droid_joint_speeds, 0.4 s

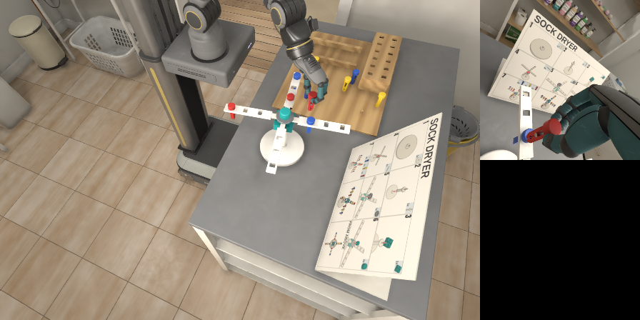R joints 6 17 -27 89 9 39 -2, 516 -242 1119, 0 0 -100, 84 -54 0, 16, tips 13 25 104, 18 55 105, 4 52 105. Torso joints 587. Base. Camera 595 -787 1717, -26 43 -87, 91 40 -7

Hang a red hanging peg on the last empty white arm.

[0.34, 0.13, -0.07, -0.01, 0.18, -0.09, -0.17, 0.98, 0.000, 0.000, 0.000, 0.000, 0.000, 0.000, 0.000, 0.000, 0.000, 0.000, 0.000, 0.000, 0.000]
